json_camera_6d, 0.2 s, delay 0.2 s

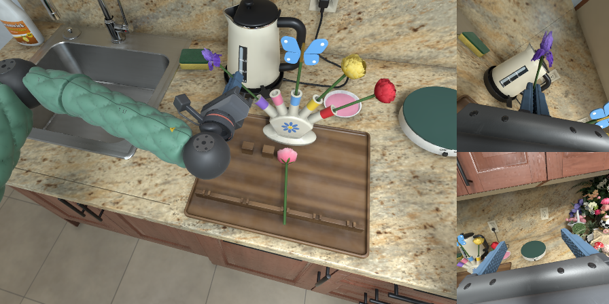R 437 53 261, 35 -77 54, 93 22 -29, 110. L 17 -162 640, 27 -81 52, 65 -24 -72, 3. Camera 631, -7 -53 -84
{"right": {"position": [0.437, 0.053, 0.261], "rotation": [-0.106, -0.606, -0.788, 0.932, 0.216, -0.291], "gripper": 0.110}, "left": {"position": [0.017, -0.162, 0.640], "rotation": [-0.708, -0.535, -0.462, 0.651, -0.240, -0.720], "gripper": 0.003}}

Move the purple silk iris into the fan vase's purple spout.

{"right": {"position": [0.438, 0.053, 0.261], "rotation": [-0.105, -0.606, -0.788, 0.933, 0.215, -0.290], "gripper": 0.110}, "left": {"position": [0.040, -0.146, 0.654], "rotation": [-0.707, -0.535, -0.462, 0.651, -0.239, -0.720], "gripper": 0.006}}
